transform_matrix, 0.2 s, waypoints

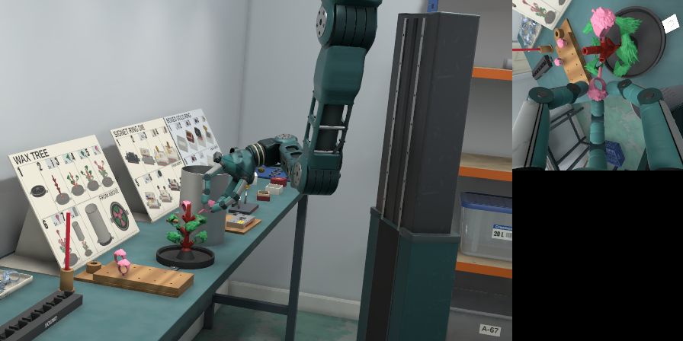R 274 -295 155, 56 27 -78, -82 3 -58, 22, tips 0 -23 152, 19 11 153, -11 6 152. Base. Camera 567 1388 570, -22 -96 -19, -97 21 8
matrix: 0.132 -0.815 0.564 0.274 -0.961 0.034 0.274 -0.295 -0.243 -0.578 -0.779 0.155; gripper: 0.022; thumb: 0.000 -0.023 0.152; index: 0.019 0.011 0.153; middle: -0.011 0.006 0.152
base: 0.000 0.000 0.000

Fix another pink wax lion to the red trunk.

matrix: 0.125 -0.831 0.541 0.278 -0.967 0.021 0.255 -0.297 -0.223 -0.555 -0.801 0.151; gripper: 0.007; thumb: 0.000 -0.020 0.152; index: 0.016 0.009 0.151; middle: -0.008 0.005 0.151
